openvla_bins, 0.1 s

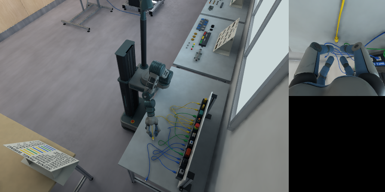R 72 311 1401, 11 97 21, 77 5 -64, 34, tips 0 -26 157, 26 0 157, 0 27 157, -26 0 157. Base. Camera 1385, -1 -59 -81

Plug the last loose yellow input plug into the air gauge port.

128 128 127 128 128 128 55 128 128 128 128 128 128 128 128 128 128 128 128 128 128 128
